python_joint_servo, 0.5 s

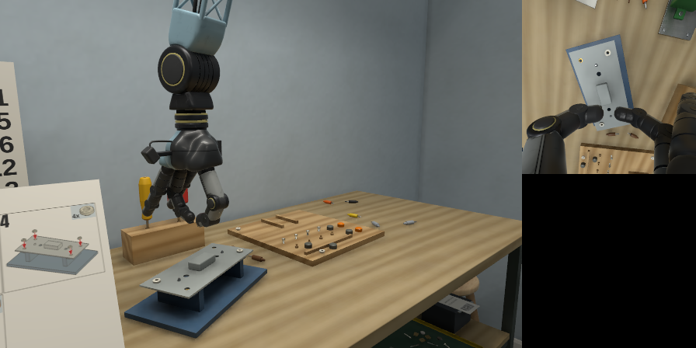R joints 1 61 -1 100 4 18 11, 710 -27 142, 1 0 -100, 95 -30 1, 16, tips 0 -21 158, 30 120 161, 0 18 160, -30 123 158. Torso joints 801. Camera 296 537 349, 43 -89 -17, -90 -43 -2
arm.servo_j([0.026, 1.073, -0.023, 1.741, 0.075, 0.322, 0.194])
arm.gripper.move(0.016)
arm.move_thumb(0.000, -0.021, 0.158)
arm.move_index(0.030, 0.120, 0.161)
arm.move_middle(0.000, 0.018, 0.160)
arm.move_ring(-0.030, 0.123, 0.158)
torso.move(0.801)

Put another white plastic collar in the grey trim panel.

arm.servo_j([0.202, 1.012, -0.060, 1.776, 0.130, 0.361, 0.212])
arm.move_thumb(0.000, -0.020, 0.158)
arm.move_index(0.030, 0.125, 0.157)
arm.move_middle(0.000, 0.019, 0.160)
arm.move_ring(-0.030, 0.124, 0.157)
